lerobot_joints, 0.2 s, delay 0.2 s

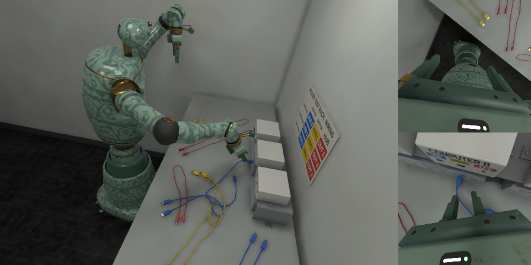R joints 110 64 -115 93 93 -52 41, 608 -398 85, 51 7 -86, 12 -99 0, 31. L joints 140 31 -81 110 -94 130 -140, 332 105 393, 0 0 -100, 0 -100 0, 110. Torso joints 274. Base. Camera 215 -1102 793, 18 78 -60, 98 -18 7
{"right_j1.pos": 109.7, "right_j2.pos": 64.1, "right_j3.pos": -115.3, "right_j4.pos": 92.5, "right_j5.pos": 93.3, "right_j6.pos": -52.3, "right_j7.pos": 41.2, "right_grip.pos": 28, "left_j1.pos": 140.2, "left_j2.pos": 31.3, "left_j3.pos": -81.3, "left_j4.pos": 110.3, "left_j5.pos": -93.7, "left_j6.pos": 130.0, "left_j7.pos": -139.9, "left_grip.pos": 100, "t1.pos": 273.5, "forward.pos": 0.0, "left.pos": 0.0, "turn_left.pos": 0.0}

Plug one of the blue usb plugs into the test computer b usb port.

{"right_j1.pos": 101.3, "right_j2.pos": 69.1, "right_j3.pos": -104.7, "right_j4.pos": 78.3, "right_j5.pos": 130.4, "right_j6.pos": -61.9, "right_j7.pos": -26.3, "right_grip.pos": 28, "left_j1.pos": 140.2, "left_j2.pos": 31.3, "left_j3.pos": -81.3, "left_j4.pos": 110.2, "left_j5.pos": -93.7, "left_j6.pos": 130.1, "left_j7.pos": -140.0, "left_grip.pos": 100, "t1.pos": 273.5, "forward.pos": 0.0, "left.pos": 0.0, "turn_left.pos": 0.0}
